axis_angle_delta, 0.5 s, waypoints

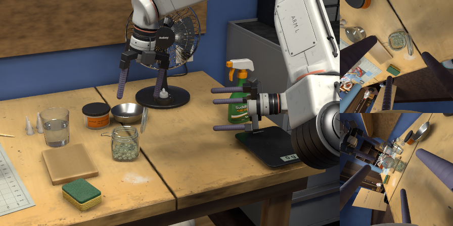R 642 169 134, 47 88 -10, 86 -48 -18, 116. L 682 416 216, 8 19 -98, -40 -89 -21, 116. Camera -535 812 746, 83 -35 -43, -39 -92 0

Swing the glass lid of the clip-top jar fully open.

right position: 0.0 0.0 0.0
left position: -0.2 0.0 0.0; rotation: 0.03 -0.99 0.13 0.1
